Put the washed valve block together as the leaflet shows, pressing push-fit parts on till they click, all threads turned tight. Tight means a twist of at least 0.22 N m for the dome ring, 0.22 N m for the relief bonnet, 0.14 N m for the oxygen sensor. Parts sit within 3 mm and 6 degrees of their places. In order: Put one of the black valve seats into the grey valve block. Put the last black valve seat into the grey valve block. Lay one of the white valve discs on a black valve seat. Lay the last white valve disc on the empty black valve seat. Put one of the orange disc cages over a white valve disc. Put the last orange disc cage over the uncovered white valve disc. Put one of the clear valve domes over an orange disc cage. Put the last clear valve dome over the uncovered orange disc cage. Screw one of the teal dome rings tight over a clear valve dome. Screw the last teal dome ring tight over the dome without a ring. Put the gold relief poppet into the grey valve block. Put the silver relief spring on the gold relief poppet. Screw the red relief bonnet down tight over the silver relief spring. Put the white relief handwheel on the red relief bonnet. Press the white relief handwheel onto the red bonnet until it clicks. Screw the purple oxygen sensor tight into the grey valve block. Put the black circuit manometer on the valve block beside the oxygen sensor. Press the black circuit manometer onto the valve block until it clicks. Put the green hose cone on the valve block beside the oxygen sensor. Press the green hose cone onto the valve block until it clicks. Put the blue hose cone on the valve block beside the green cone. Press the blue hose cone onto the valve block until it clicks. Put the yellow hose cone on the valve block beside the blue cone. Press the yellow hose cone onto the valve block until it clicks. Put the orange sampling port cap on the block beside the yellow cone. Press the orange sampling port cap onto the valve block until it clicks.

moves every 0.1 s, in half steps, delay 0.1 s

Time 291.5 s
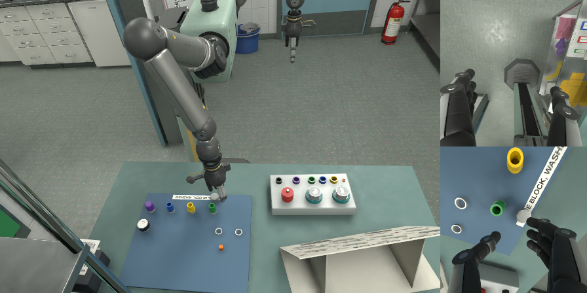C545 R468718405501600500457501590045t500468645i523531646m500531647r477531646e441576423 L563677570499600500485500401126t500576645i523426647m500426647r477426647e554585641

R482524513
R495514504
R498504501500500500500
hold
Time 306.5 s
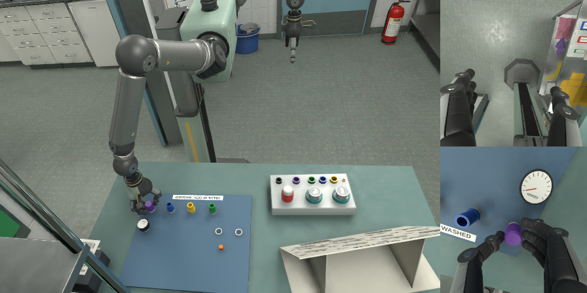C545 R401723402500600500406500465027t500476645i523521647m500521647r477521647e434584420 L563677570499600500485500401126t500576645i523426647m500426647r477426647e554585641

Rt500510497i500496498m500494498r500496498
Rt500512496i500494498m500493498r500494498
Rt500508497i500497499m500494498r500497499
Rt500507498i500498500m500492498r500498500
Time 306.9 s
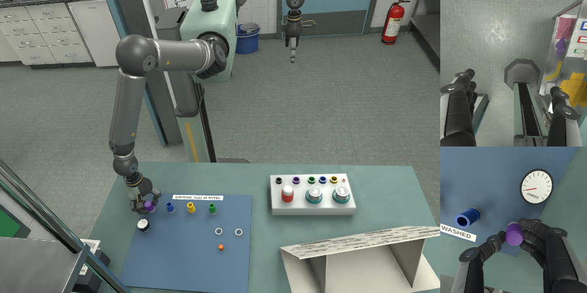C545 R401723402500600500406500465024t500480644i523517645m500522647r477517645e434584420 L563677570499600500485500401126t500576645i523426647m500426647r477426647e554585641

Rm500490498
Ri500499500r500499500
Rt500507498i500498500r500498500
Rm500489497
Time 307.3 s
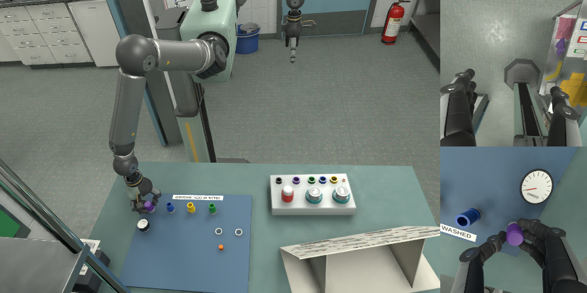C545 R401723402500600500406500465024t500480644i523516645m500522647r477516645e434584420 L563677570499600500485500401126t500576645i523426647m500426647r477426647e554585641

Rt500508498
R498494501i500499500r500499500
R496488502t500509498m500488497
R497484504i500499500r500499500
R499478503t500507498m500490497
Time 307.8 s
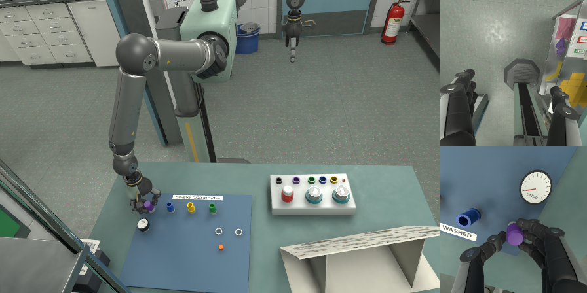C545 R401722402500600500406500465024t500481644i523514645m500522647r477514645e435583421 L563677570499600500485500401126t500576645i523426647m500426647r477426647e554585641

R506472499t500505498i500501500m500491497r500501500
R519466498500498500500t500503499i500502500m500492497r500502500
R540458492500490500500t500502500i500503501m500492498r500503501
R565452487500480500500t500501500m500493498e563458506
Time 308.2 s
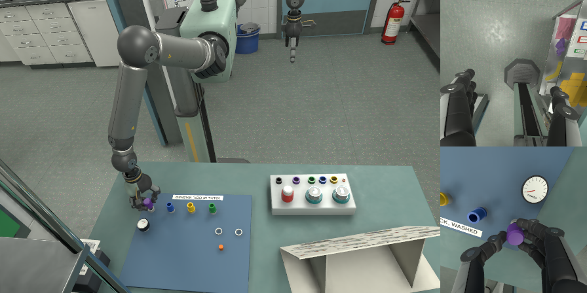C545 R403717402500600500406500465024t500481645i523514645m500522648r477514645e438579423 L563677570499600500485500401126t500576645i523426647m500426647r477426647e554585641

R593460482500470500500t500503499m500491497e584464495
R616472483500462500500t500503499m500493498e605474488
R626482485500458500500t500503499e599478495
R627486488500456500500
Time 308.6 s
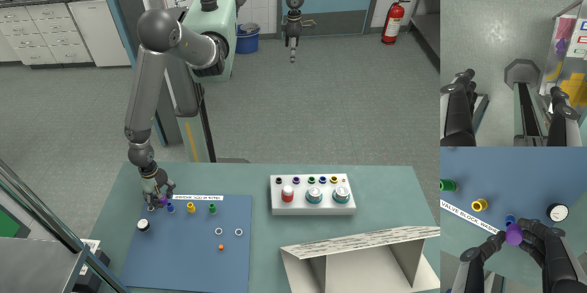C545 R422709397500600500416500446025t500479645i523516646m500521647r477516646e455571422 L563677570499600500485500401126t500576645i523426647m500426647r477426647e554585641

R630486494499456498500
R630486498499456498500
R628486503499456498500
R630486507499458498500m500493498
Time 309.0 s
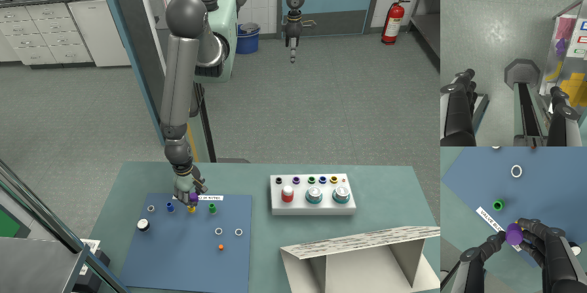C545 R448707395500600500434500424025t500479645i523516646m500521647r477516646e472566425 L563677570499600500485500401126t500576645i523426647m500426647r477426647e554585641

R629486512500456500500e527480525
R631484515500456500500e492482520
R627484520499456498500e477492508
R625484525499456498500e472504493
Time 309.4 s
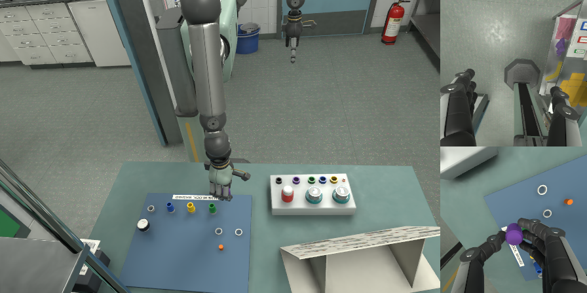C545 R481704397499600500466500406025t500479645i523516646m500521647r477516646e477561430 L563677570499600500485500401126t500576645i523426647m500426647r477426647e554585641

R625486529499456498500e468520475
R627486530499456498500e474536459
R628488537499456498500e500546453
R625492540499458498500e541536465
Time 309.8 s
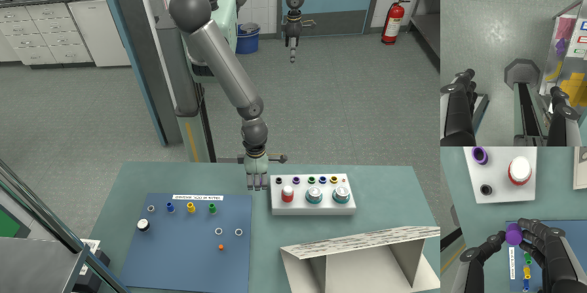C545 R505702402500600500494500400025t500479645i523516646m500521647r477516646e472565426 L563677571499600500485500401126t500576645i523426647m500426647r477426647e554585641

R613498542500460500500e574524483
R602504542500464500500e573528485
R574518534499478498500e551540476
R546528522e542540476
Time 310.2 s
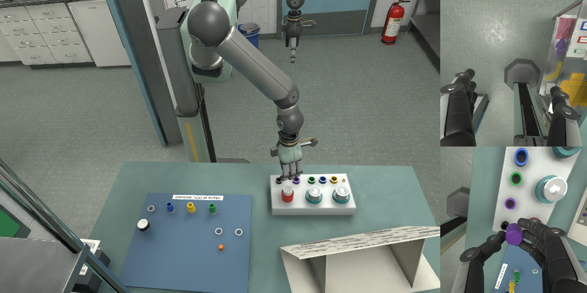C545 R534702411500600500528500404025t500479645i523516646m500521647r477516646e483572420 L563677570499600500485500401126t500576645i523426647m500426647r477426647e554585641

R521528512e533528485
R507522506e523520492
R502512504e511512495
Re506506499
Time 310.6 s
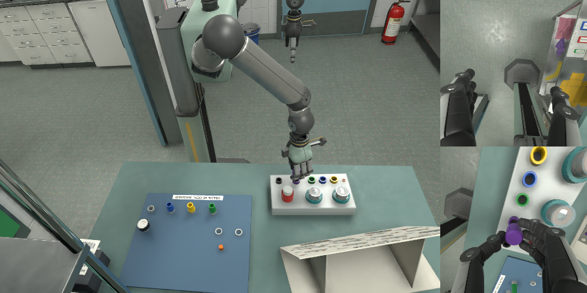C545 R541708414500600500531500405025t500479645i523516646m500521647r477516646e490578417 L563677570499600500485500401126t500576645i523426647m500426647r477426647e554585641

hold
hold
hold
hold
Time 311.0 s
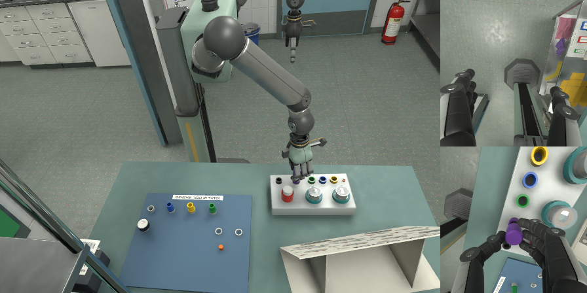C545 R541709414501600500531500405025t500479645i523516646m500521647r477516646e490578417 L563677570499600500485500401126t500576645i523426647m500426647r477426647e554585641

hold
R496500502
R498502501
R498504501502498499500
R498506501
R498506501500500500500
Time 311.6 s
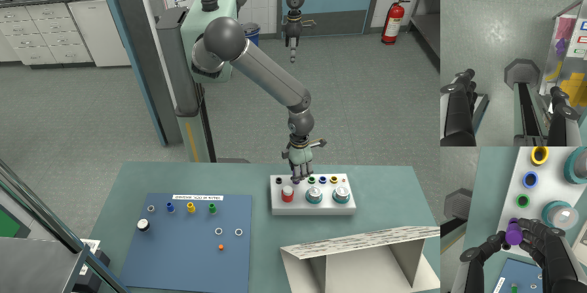C545 R541709414501600500531500405025t500479645i523516646m500521647r477516646e490579416 L563677570499600500485500401126t500576645i523426647m500426647r477426647e554585641

R498506501
R498506501
R499508503
R499508503
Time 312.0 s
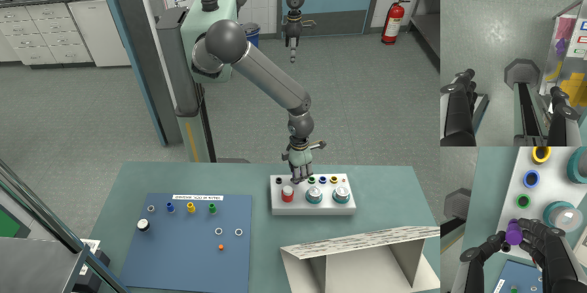C545 R541712414501600500532500405025t500479645i523516646m500521647r477516646e491580416 L563677570499600500485500401126t500576645i523426647m500426647r477426647e554585641

R498508501
R498504501
hold
Rt500505499
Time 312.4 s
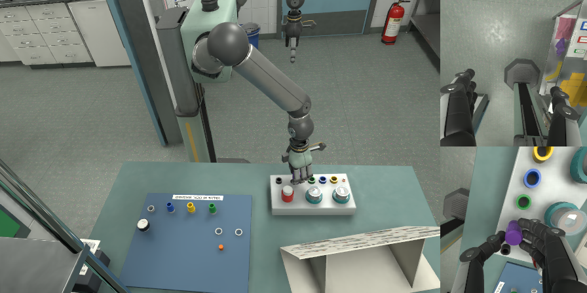C545 R541713414501600500532500405025t500479645i523516646m500521647r477516646e492581415 L563677571499600500485500401126t500576645i523426647m500426647r477426647e554585641

Rt500506498
Ri500500499r500500499
R499500503500512500500
R499498503500534500500i500499500m500493498r500499500
R498498501500560500500t500508498i500498500m500491498r500498500
R498498501500586500500t500512496i500496499m500489497r500496499
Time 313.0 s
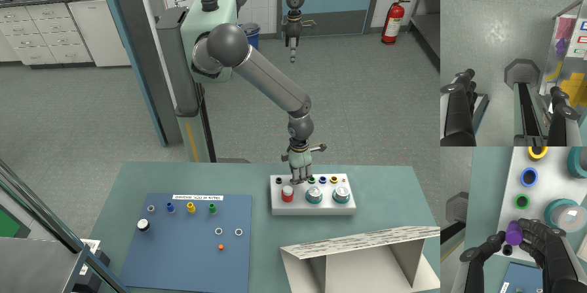C545 R541713414501600500521500402024t500479645i523516645m500521647r477516645e491582414 L563677571499600500485500401126t500576645i523426647m500426647r477426647e554585641

R498498501501602502500t500511496i500497499r500497499
R497498499501606502500t500510497i500499500m500491498r500499500
R497498499500606500500t500507498i500501501m500492498r500501501
R497498499500608500500t500506498i500502501m500493498r500502501
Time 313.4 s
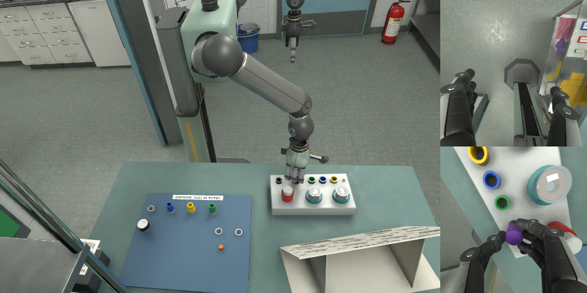C545 R541714414500600501452501412024t500480645i523513645m500521647r477513645e487587411 L563677571499600500485500401126t500576645i523426647m500426647r477426647e554585641

R497498499501608502500t500505499i500502501m500494499r500502501
R496498497501606502500t500504499i500502501r500502501
R496498497501606502500t500503499i500502500m500495499r500502500
R497498499500608500500i500502500r500502500
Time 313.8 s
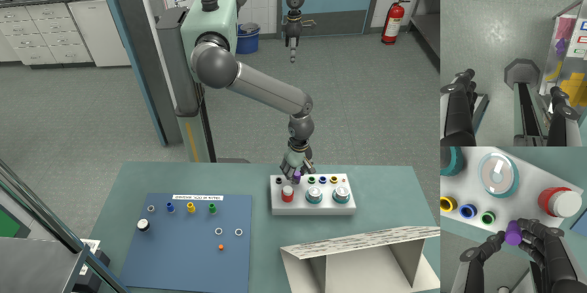C545 R541714414501600501404501473024t500478646i523515646m500520647r477515646e483592407 L563677571499600500485500401126t500576645i523426647m500426647r477426647e554585641

R497498499500608500500
R498498501501608502500t500503499m500496499
R498498501501606502500t500504499
R498498501501608502500t500505498m500495498
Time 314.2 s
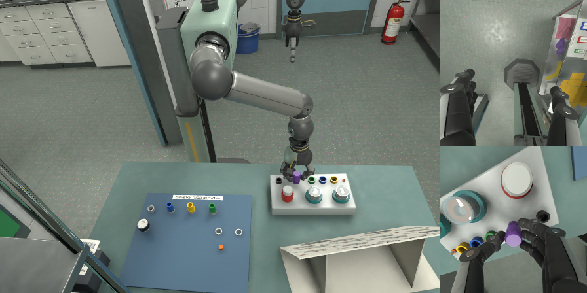C545 R541714414501600501414500551025t500478645i523517646m500520647r477517646e480598404 L563677570499600500485500401126t500576645i523426647m500426647r477426647e554585641

R498498501500608500500t500506498i500499500m500494498r500499500
R498498501500608500500t500505499
R499496503500606500500t500506498i500498499m500492497r500498499
R499496503500606500500t500506498
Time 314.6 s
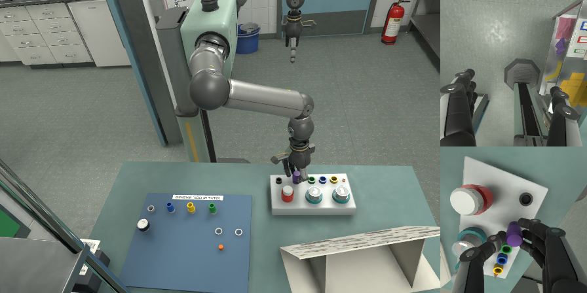C545 R541714414501600500477500597024t500479645i523516646m500521647r477516646e477604402 L563677570499600500485500401126t500576645i523426647m500426647r477426647e554585641

R499498503502606499500t500505499m500493498
R498496501502608499500
R500496500501606502500t500505498m500491498
R501498502501606502500m500492498
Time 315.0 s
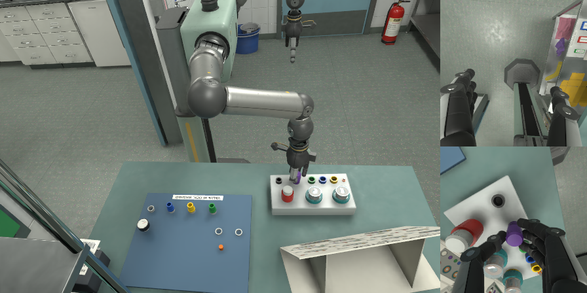C545 R541714414501600501554499584024t500480645i523515645m500522647r477515645e475609400 L563677570499600500485500401126t500576645i523426647m500426647r477426647e554585641

R500496500500608500500t500504498i500501500m500493498r500501500
R500496500502608499500t500504499
R500496500502608499500t500506498i500500501m500491497r500500501
R498498501500608500500t500510497i500498500m500490497r500498500
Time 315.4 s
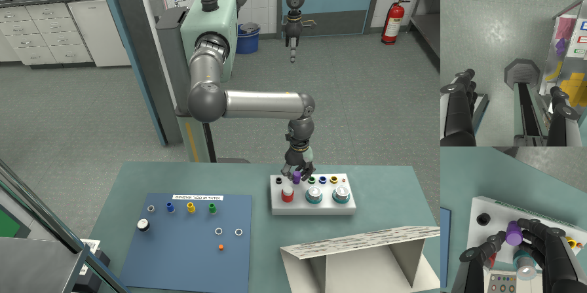C545 R541714414500600501598500521024t500479645i523515645m500521647r477515645e475612400 L563677571499600500485500401126t500576645i523426647m500426647r477426647e554585641

R498498501500608500500t500511496i500497499r500497499
R500496500500606500500i500498499r500498499
R499496498500596500500t500508497m500492498
R499496498500574500500t500507498i500501500m500493498r500501500
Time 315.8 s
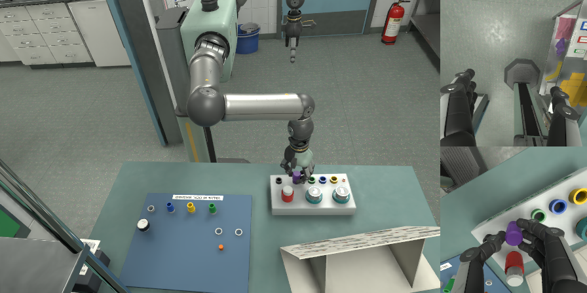C545 R541714414500600500583500444024t500479645i523513645m500520647r477513645e474615399 L563677571499600500485500401126t500576645i523426647m500426647r477426647e554585641

R499496498500546500500i500501501r500501501
R499496498500520500500
R499496498500506500500m500493498
hold
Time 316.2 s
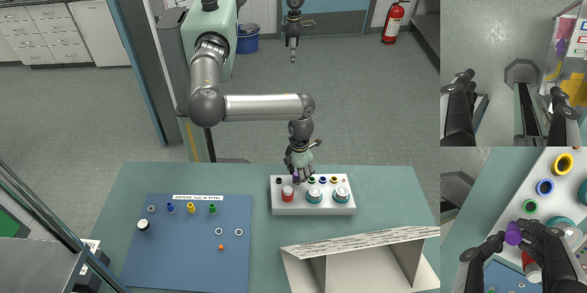C545 R541714414500600500556500417024t500478645i523514646m500520647r477514646e474615399 L563677571499600500485500401126t500576645i523426647m500426647r477426647e554585641

Rt500506498i500501500m500494499r500501500
R498498501m500495499
hold
hold
R498498501500500500500
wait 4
Rt500504499m500496499
Rt500501500m500499500
Rt500499500m500501500
Ri500501500r500501500
Rt500499500i500502500m500501500r500502500
Ri500502500m500502500r500502500
